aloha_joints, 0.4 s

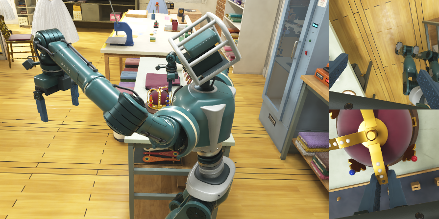R joints 80 80 -76 93 88 -94 -17, 419 -488 155, 1 -1 -100, 49 -87 1, 13. L joints 4 128 20 88 130 -111 11, 328 433 458, 0 0 -100, 0 -100 0, 110. Torso joints 424. Base. Camera -283 924 870, 40 -78 -48, -87 -48 5
[0.072, 2.227, 0.351, 1.530, 2.263, -1.942, 0.193, 1.00, 1.399, 1.400, -1.330, 1.620, 1.538, -1.639, -0.302, 0.12, 0.424, 0.000, 0.000, 0.000]

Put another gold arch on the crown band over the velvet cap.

[0.072, 2.227, 0.351, 1.530, 2.263, -1.941, 0.193, 1.00, 1.378, 1.402, -1.339, 1.622, 1.533, -1.610, -0.302, 0.00, 0.424, 0.000, 0.000, 0.000]
